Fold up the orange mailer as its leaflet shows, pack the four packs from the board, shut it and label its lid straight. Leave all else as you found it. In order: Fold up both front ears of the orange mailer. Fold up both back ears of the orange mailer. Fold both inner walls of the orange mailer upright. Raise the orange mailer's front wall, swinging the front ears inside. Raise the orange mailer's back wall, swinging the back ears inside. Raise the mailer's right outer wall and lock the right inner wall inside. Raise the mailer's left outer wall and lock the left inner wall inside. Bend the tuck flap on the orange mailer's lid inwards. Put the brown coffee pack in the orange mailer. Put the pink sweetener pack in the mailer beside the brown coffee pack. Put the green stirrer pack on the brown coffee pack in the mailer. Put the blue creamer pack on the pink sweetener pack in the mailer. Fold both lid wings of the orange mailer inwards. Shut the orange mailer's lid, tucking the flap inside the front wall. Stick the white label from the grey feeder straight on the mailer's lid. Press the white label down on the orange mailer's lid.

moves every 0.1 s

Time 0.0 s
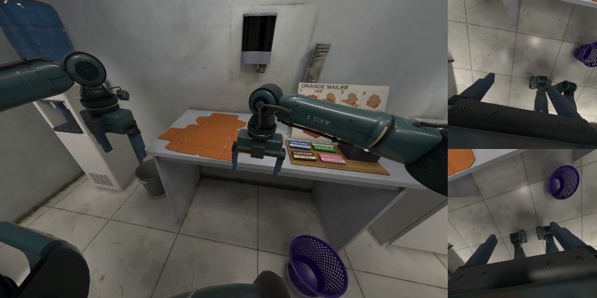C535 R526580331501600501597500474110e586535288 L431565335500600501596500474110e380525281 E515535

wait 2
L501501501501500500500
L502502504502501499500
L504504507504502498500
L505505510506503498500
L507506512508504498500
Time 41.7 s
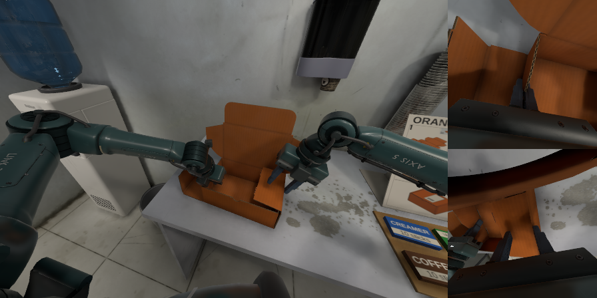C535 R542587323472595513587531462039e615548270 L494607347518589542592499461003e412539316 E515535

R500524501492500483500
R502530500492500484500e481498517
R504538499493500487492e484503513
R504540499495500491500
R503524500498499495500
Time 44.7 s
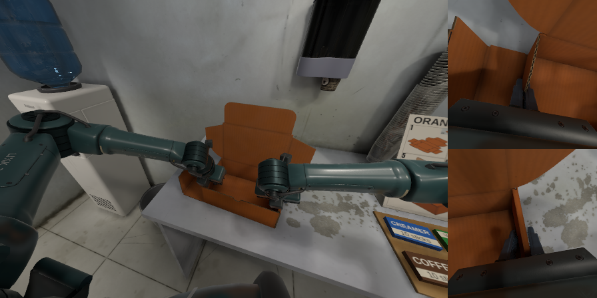C535 R549605325538585537590476463023e598543283 L494607346518589541592499461002e412538315 E515535

hold
hold
R505506501499501497508
R505511501
R505514501
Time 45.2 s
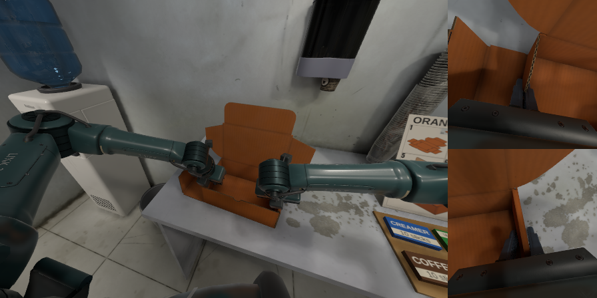C535 R549605325537585537590477463023e598543283 L494607346518589541592499461002e412539316 E515535

R505519501499502497508
R504523501
R504526501499501497508
R504526502499500497508
R504524502500500497508
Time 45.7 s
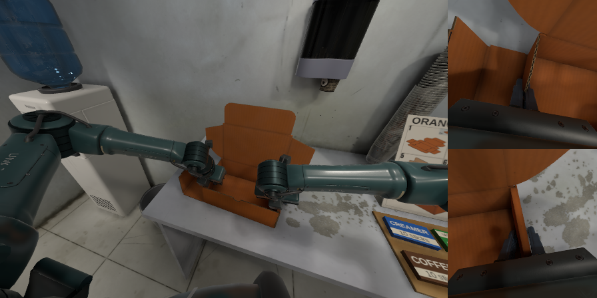C535 R549606325538586535589476462025e598544284 L494607347518589541592499461002e412539316 E515535

hold
R504521503501500497508
R504521503
hold
R504518503
R503505505
R503491506502499498500
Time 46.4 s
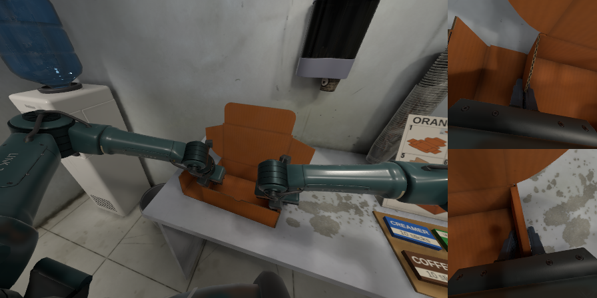C535 R549606325538586534589476462026e598544284 L494607346518589541592499461002e412539316 E515535

R501491507504499504500
R499497504505500511500
R497505502504501516497
R496507502504501516500
R497508502503500511497
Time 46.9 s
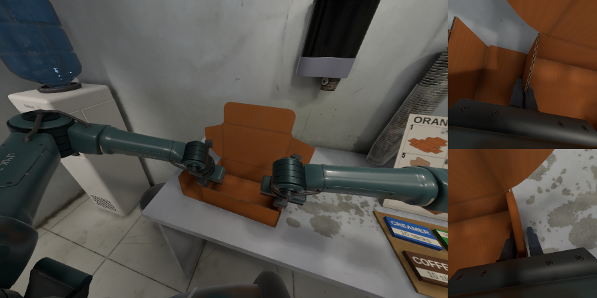C535 R548605326521589541592496461021e606545278 L494607346518589541592499462002e412538315 E515535

R499510501
R500512500499500501497
R501514500 L496514500500500501540
R501514501500500499497 L496509500500500501540
R502513501 L497504500500500500540
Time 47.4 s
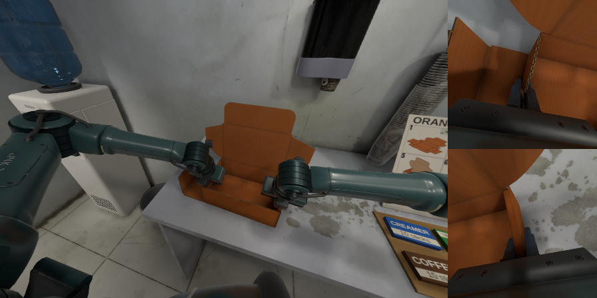C535 R547607326516590541592501461012e607547276 L493607346516590541593501462012e412538315 E515535

R502513501501500498497 L500502500500501499540
L501500500500501500540
L500490499498500501540
L499479496494500502540
L498472495492500503540
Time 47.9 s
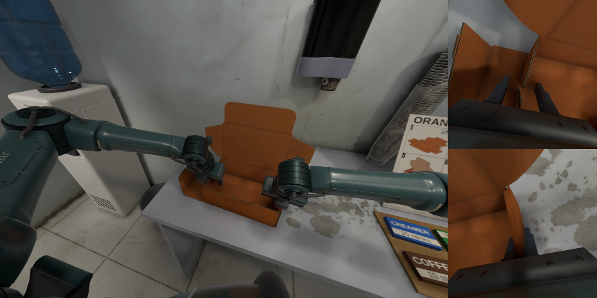C535 R548607326517590541592500461010e607546276 L493603345515592537592500462058e412536315 E515535

L497471495491500504540
L498472496490500504540
L497472497489500503534
L493474500486500503500
L489477505484501502500
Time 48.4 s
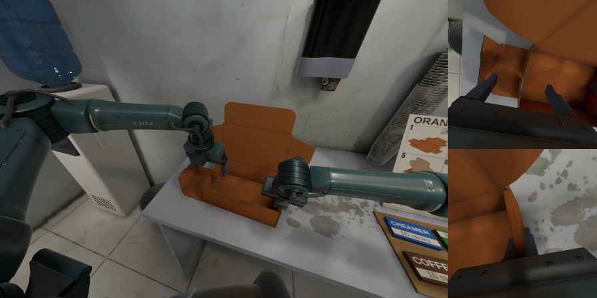C535 R548607326517590541592500461010e607546276 L490588343510598519592498461103e412529314 E515535

L486482510482501500500
L484487512482501499500
L489493509488500499500
hold
hold
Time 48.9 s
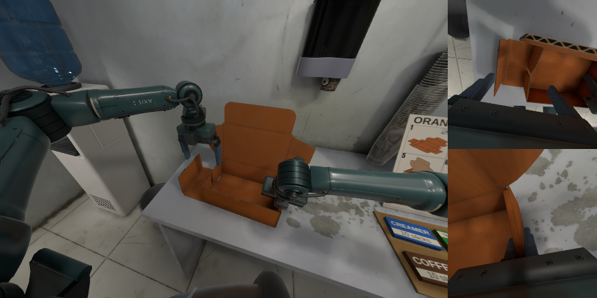C535 R548607326517590541592500461010e607546276 L485581346511599496592489462110e412529314 E515535

hold
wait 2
L501502502
L501503503500500501500
hold
hold
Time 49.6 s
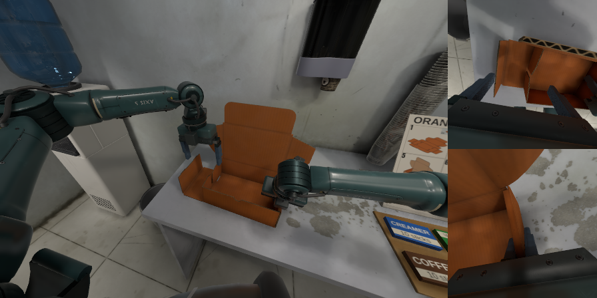C535 R548607326517590541592500461010e607546276 L485582347509599496592490462110e413529314 E515535

hold
L496516502
L493531503
L494540503e496513500
L498539502e499512501
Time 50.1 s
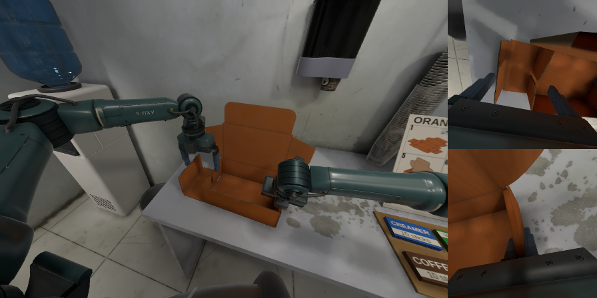C535 R548607326517590541592500461010e607546276 L483591347510599496592490462110e412533314 E515535

L499539501e501513502
L500537501
L500530501
L500522501
L500512501
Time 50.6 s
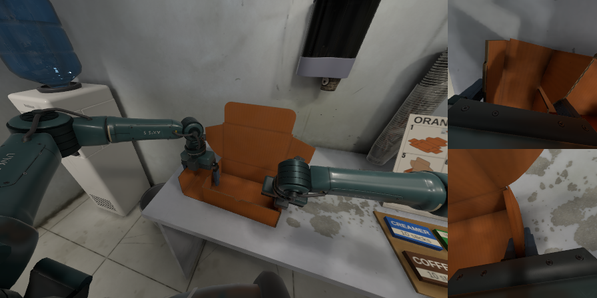C535 R548606326517590541592500461010e607546276 L483608347509599496592490462110e412539315 E515535

hold
hold
L503504500
L506503498
L509502497499500498500
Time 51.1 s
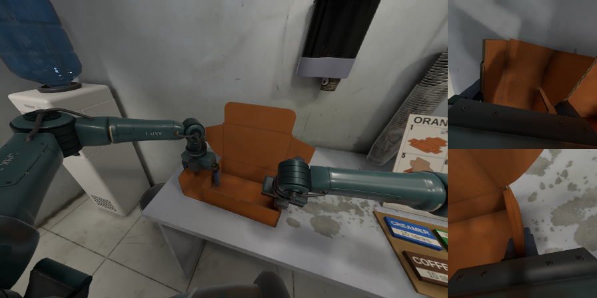C535 R548607326517590541592500461010e607546276 L483608348508600497592492462110e413539316 E515535

L511501496
L508497497
L505493499
L504490499
L504490499
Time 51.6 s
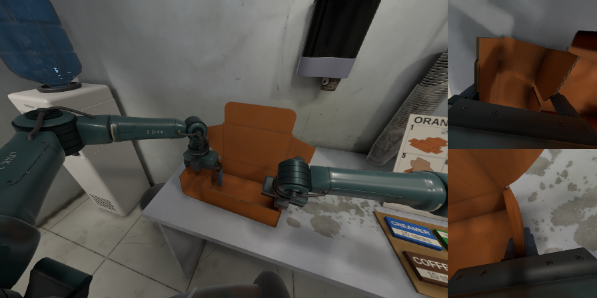C535 R548606326517590541592500461010e607546276 L486605346509600497592491462110e414538316 E515535

L505490499
L505489499
L508484498500500500500
L511480497501500502500
L515481495501500504500
